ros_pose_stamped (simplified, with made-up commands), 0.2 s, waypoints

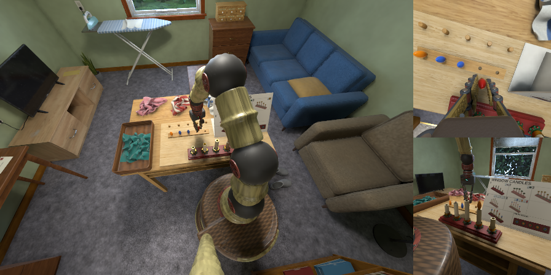R 579 -49 114, 1 0 -100, -3 -100 0, 19. Camera 40 160 925, 46 -24 -86, -45 -89 0
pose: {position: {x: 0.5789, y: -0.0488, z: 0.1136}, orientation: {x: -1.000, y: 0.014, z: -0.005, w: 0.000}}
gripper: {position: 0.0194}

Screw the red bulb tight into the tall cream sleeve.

pose: {position: {x: 0.5520, y: -0.0576, z: 0.1436}, orientation: {x: -0.981, y: -0.196, z: 0.000, w: 0.001}}
gripper: {position: 0.0098}
